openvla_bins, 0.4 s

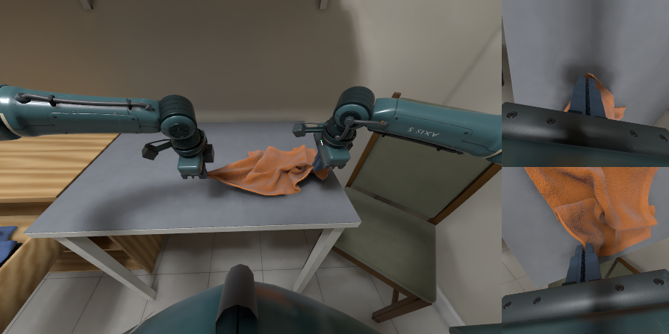R 193 -4 513, -1 52 86, -4 -86 52, 3. L -136 19 499, -1 52 85, -4 -85 52, 3. Base. Head -3 41. Camera 604, 0 -75 -66

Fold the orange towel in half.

120 124 122 128 128 128 4 107 121 123 128 128 128 5 128 128 128 128 128
